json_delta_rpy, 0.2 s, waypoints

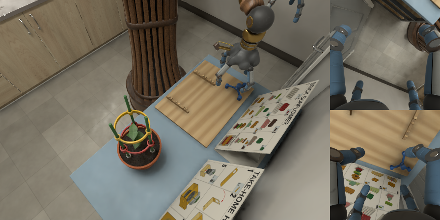R 644 257 203, -1 0 -100, -23 97 0, 132, tips 0 -76 179, 75 0 179, 0 75 179, -75 0 179. L 331 602 294, 0 -1 -100, 37 -93 1, 195, tips 0 110 179, 110 0 179, 0 -110 179, -110 0 179. Base. Camera 1127 -158 859, -50 10 -86, 21 98 0

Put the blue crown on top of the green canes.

{"right": {"position": {"x": -29.5, "y": 68.7, "z": -66.7}, "rotation": {"roll": 0.3, "pitch": -0.5, "yaw": -3.0}, "grip": 0.68, "thumb": {"thumb_x": 0.0, "thumb_y": -0.2, "thumb_z": 0.0}, "index": {"index_x": 0.2, "index_y": 0.0, "index_z": 0.0}, "middle": {"middle_x": 0.0, "middle_y": 0.1, "middle_z": 0.0}, "ring": {"ring_x": -0.4, "ring_y": 0.0, "ring_z": 0.0}}, "left": {"position": {"x": 0.3, "y": -0.4, "z": -0.3}}, "base": {"forward": 0.3, "left": -0.3, "turn_left": 0.0}}
